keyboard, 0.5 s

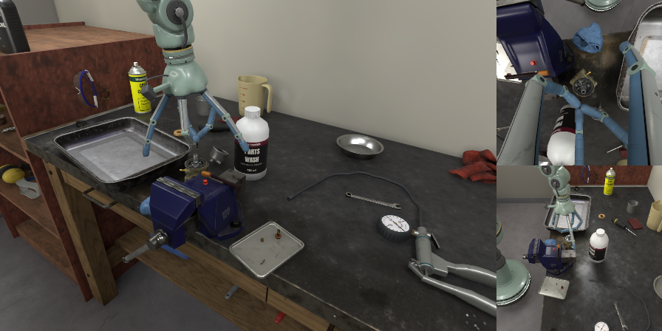R -109 323 634, 12 99 7, 6 -8 100, 2, tips 0 -7 165, 115 -37 182, 4 6 166, -4 6 166, -116 -38 182. Camera 456, 1 51 86, 100 -3 0

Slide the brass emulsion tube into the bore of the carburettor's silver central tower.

> f8 x2
